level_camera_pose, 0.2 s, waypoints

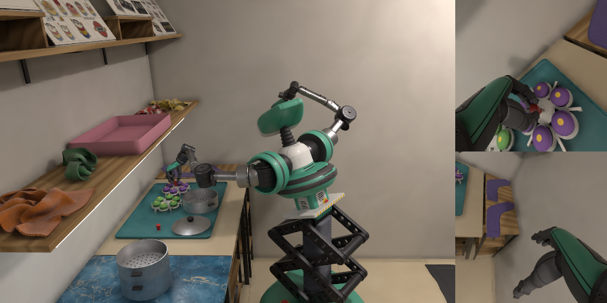R 257 541 2188, -1 100 1, -73 -1 68, 96, tips 15 -12 123, 21 106 124, 4 106 125, -13 107 122, -28 104 102. L -367 814 2021, -1 100 0, 97 1 -23, 12, tips 15 -32 124, 24 -59 126, 6 -59 125, -10 -42 56, -22 -42 51. Base. Camera 885, -2 31 95, 100 8 0
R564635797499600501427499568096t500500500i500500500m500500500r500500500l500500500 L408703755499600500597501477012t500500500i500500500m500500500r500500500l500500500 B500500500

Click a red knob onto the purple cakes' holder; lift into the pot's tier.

L408703755499600500597501477000t503478492i498513495m500509496r500500501l501501500
